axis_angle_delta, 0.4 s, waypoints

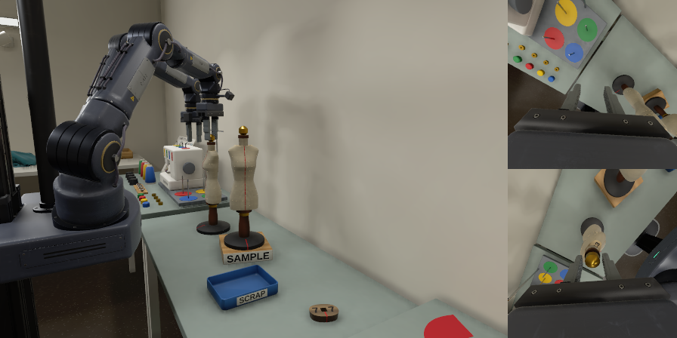R 464 136 357, 0 0 -100, -81 -59 0, 37. L 473 369 332, 0 0 -100, 49 -87 0, 44. Base. Camera 71 -928 429, 47 87 -17, 88 -47 0

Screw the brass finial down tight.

right rotation: 0.01 0.00 1.00 53.5
left position: 0.0 0.0 0.0
base: 0.0 0.0 0.0
